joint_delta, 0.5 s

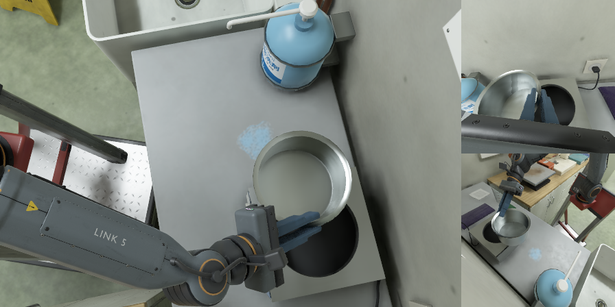R joints 15 18 107 -109 -37 -77, 757 -23 1068, 67 42 -62, 28 -91 -31, 12. Torso joints 578. Camera 614 -88 1849, -3 21 -98, 99 15 0

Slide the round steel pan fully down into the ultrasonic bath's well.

R564614343442413515488
